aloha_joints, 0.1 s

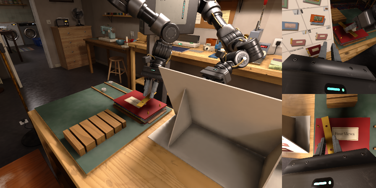R joints 94 15 -125 96 -75 -27 36, 588 -248 87, 41 -37 -84, -66 -75 0, 23. L joints 56 5 -41 53 -60 -4 -162, 665 -67 135, 20 -86 -48, -98 -14 -15, 15. Torso joints 831. Base. Camera 1156 -391 413, -86 17 -48, 19 98 0
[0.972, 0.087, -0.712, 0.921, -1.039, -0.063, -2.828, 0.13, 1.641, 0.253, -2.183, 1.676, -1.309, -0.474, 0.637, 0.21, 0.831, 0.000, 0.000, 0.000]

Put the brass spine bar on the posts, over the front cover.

[0.971, 0.087, -0.712, 0.920, -1.038, -0.063, -2.830, 0.13, 1.625, 0.147, -2.204, 1.452, -1.307, -0.351, 0.670, 0.09, 0.833, 0.000, 0.000, 0.000]
